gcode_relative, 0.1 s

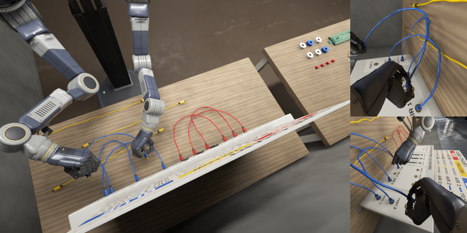R 667 -190 240, 76 -5 -65, 6 100 0, 0, tips 13 36 105, 19 57 107, 7 45 61, -11 44 55, -22 42 50. L 668 7 98, 76 5 -65, -6 100 1, 3, tips 18 -34 107, 18 -58 109, 7 -45 62, -10 -43 56, -22 -42 51. Base. Camera 742 43 868, -24 20 -95, 39 92 9

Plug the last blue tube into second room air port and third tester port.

T1 G91 G1 X13.9 Y1.2 Z-6.5 A-0.2 B-0.1 C1.1 S0.0
T1 M100 (thumb) 0.2 2.6 -1.8
T1 M100 (index) 0.9 -2.3 -1.8
T1 M100 (middle) 0.0 0.0 1.4
T2 G91 G1 X13.4 Y-2.7 Z-8.3 A0.1 B0.0 C-0.9 S0.0
